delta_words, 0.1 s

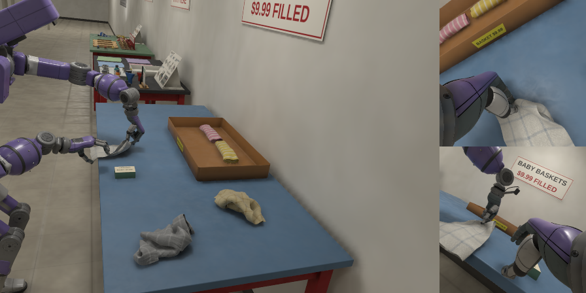R -432 637 1329, 47 79 40, 69 -61 39, 59, tips 15 10 124, 21 84 125, 4 84 125, -13 85 122. L -353 649 1527, -42 87 -25, -78 -49 -39, 0, tips 13 -41 124, 16 -56 124, 6 -45 63, -10 -43 56. Base. Camera 694, 5 37 93, 99 -12 0

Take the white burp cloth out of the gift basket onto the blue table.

R left 11 down 13 away 3 tipaway 4 ccw 1 tipright 5 open 1t500500500i500500500m500500500r500500500 L right 6 down 3 cw 3 tipleft 1t504484494i502514495r500501500 B500500500
